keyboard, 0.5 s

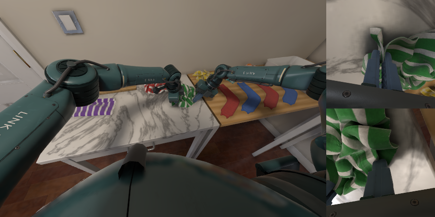R 190 454 467, -43 90 4, 90 43 -10, 0. L 74 429 440, 20 94 28, 10 -31 95, 6. Base. Head -11 49. Camera 1310, 0 75 66, 100 0 0

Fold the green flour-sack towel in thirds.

R> z3 L> a6 r4 s4 q1 j1 x3
